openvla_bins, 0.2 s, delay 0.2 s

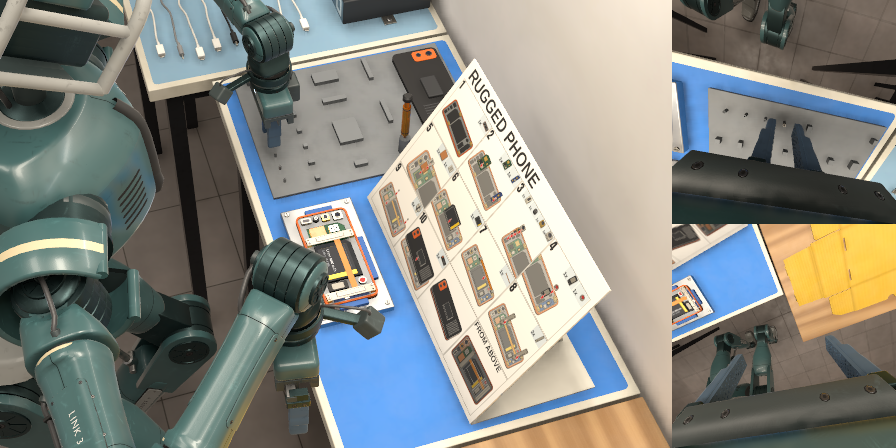R -51 177 1257, -2 61 79, 14 79 -60, 110. L -106 -149 1781, -2 61 79, -29 -76 58, 23. Base. Camera 1360, 2 -61 -79

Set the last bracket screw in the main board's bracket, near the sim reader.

128 128 128 128 128 128 255 128 129 129 128 128 128 25 128 128 128
